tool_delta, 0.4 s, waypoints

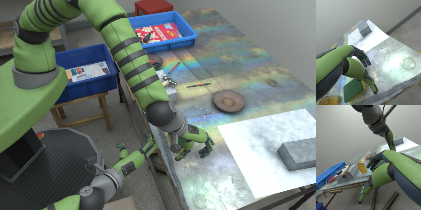R -83 670 461, -4 44 90, 96 -23 16, 88, tips 15 -11 143, 23 92 144, 6 93 144. L 110 684 418, -3 100 0, -97 -3 -22, 69, tips 15 1 145, 23 -83 144, 6 -83 144. Camera 1462, 0 72 69, 100 0 0

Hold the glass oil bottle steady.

R500500500i500499500m500500500 L628500494497500517495t500499500i499502499m500503500
